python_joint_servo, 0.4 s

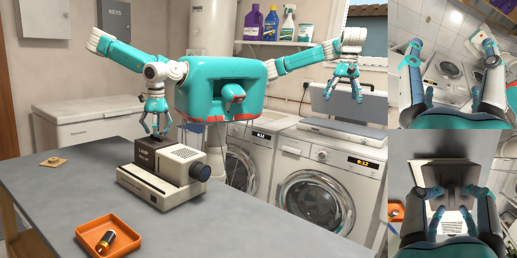R joints 35 114 -40 134 106 -71 -29, 279 -423 190, -1 2 -100, 41 91 2, 45, tips 0 -30 122, 29 0 123, 0 29 123, -29 0 122. L joints 106 53 -84 76 -68 96 -44, 521 216 337, 0 0 -100, 0 -100 0, 126, tips 0 73 123, 73 0 123, 0 -73 123, -73 0 123. Torso joints 509. Base. Camera 1220 -738 499, -86 43 -29, 43 90 5
right.servo_j([0.604, 1.993, -0.693, 2.341, 1.844, -1.236, -0.508])
right.gripper.move(0.045)
right.move_thumb(0.000, -0.030, 0.122)
right.move_index(0.029, 0.000, 0.123)
right.move_middle(0.000, 0.029, 0.123)
right.move_ring(-0.029, 0.000, 0.122)
left.servo_j([1.855, 0.919, -1.458, 1.332, -1.191, 1.675, -0.771])
left.gripper.move(0.126)
left.move_thumb(0.000, 0.073, 0.123)
left.move_index(0.073, 0.000, 0.123)
left.move_middle(0.000, -0.073, 0.123)
left.move_ring(-0.073, 0.000, 0.123)
torso.move(0.509)
base.move(0.000, 0.000, 0.000)

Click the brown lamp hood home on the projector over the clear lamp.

right.servo_j([0.712, 2.070, -0.585, 2.281, 2.046, -1.395, -0.577])
right.gripper.move(0.072)
right.move_thumb(0.000, -0.043, 0.123)
right.move_index(0.042, 0.000, 0.123)
right.move_middle(0.000, 0.043, 0.123)
right.move_ring(-0.042, 0.000, 0.123)
